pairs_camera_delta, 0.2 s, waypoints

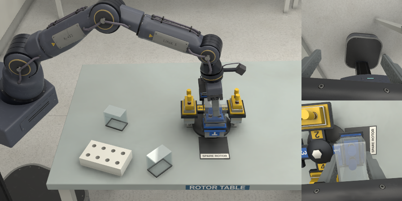R 210 21 1304, 17 76 62, -3 64 -77, 45. L -591 -501 1680, 5 77 64, 89 26 -38, 110. Base. Camera 1015, -5 -77 -64

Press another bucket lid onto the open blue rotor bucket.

R: position x=+1 y=+6 z=+5 rotation rx=+0.0 ry=-0.2 rz=+0.3 grip=-11 | L: position x=+0 y=+0 z=+1 rotation rx=+0.0 ry=+0.0 rz=-0.1 | base forward=+0 left=+0 turn_left=+0.0
